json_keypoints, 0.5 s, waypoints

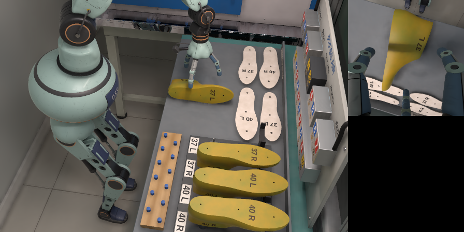R 387 100 100, 3 -14 -99, 26 96 -12, 142, tips 0 -80 147, 69 40 147, -69 40 147. Base. Camera 484 -1076 1137, -11 67 -74, 99 17 0
{"arm": {"points": [383.9, 116.2, 218.7, 365.9, 22.3, 109.9, 408.3, 177.4, 89.8], "thumb": [0.0, -80.0, 146.7], "index": [69.1, 39.9, 146.7], "middle": [-69.4, 40.2, 146.8]}, "base": [0.0, 0.0, 0.000]}

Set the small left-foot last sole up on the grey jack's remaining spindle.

{"arm": {"points": [385.7, 107.8, 158.9, 368.1, 18.4, 49.6, 409.4, 164.5, 30.6], "thumb": [0.0, -73.7, 146.8], "index": [64.0, 37.3, 146.9], "middle": [-64.4, 37.6, 147.0]}, "base": [0.0, 0.1, 0.000]}
